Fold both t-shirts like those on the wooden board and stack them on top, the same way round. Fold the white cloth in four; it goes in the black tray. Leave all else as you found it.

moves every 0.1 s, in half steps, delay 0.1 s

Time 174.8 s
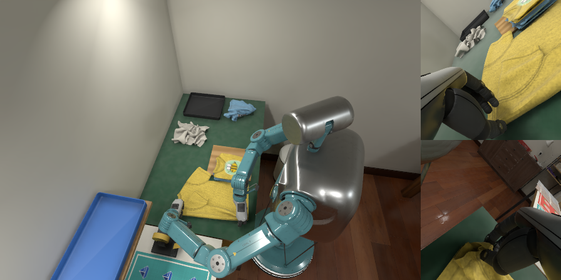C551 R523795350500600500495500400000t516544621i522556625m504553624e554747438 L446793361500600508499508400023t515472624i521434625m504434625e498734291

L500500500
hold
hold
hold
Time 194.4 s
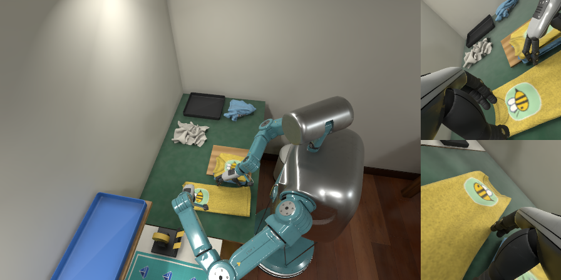C551 R509792398500600500400500508096t515488623i522606624m504606625e569751461 L463761363500600500508500400039t515480624i521426625m504426626e498720278

hold
R500500500
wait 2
R500500506
R501500510
R501500513
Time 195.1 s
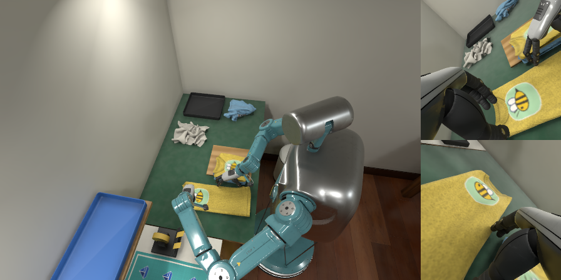C551 R509792398500600500400500508096t515488623i522606624m504606625e569751461 L463761363500600500508500400039t515480624i521426625m504426626e498720278

R503500511
R503500511
R501500513
R501500513
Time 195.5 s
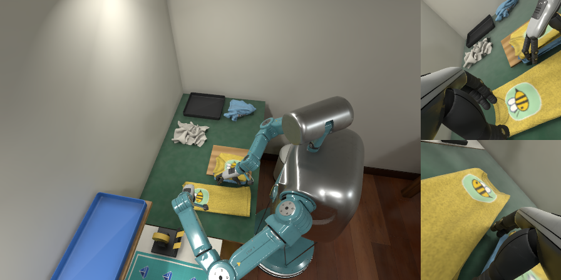C551 R510792401500600500400500508096t515488623i522606624m504606625e571751463 L463761363500600500508500400039t515480624i521426625m504426626e498720278

R501500513
R503500511
R503500511
R503500511
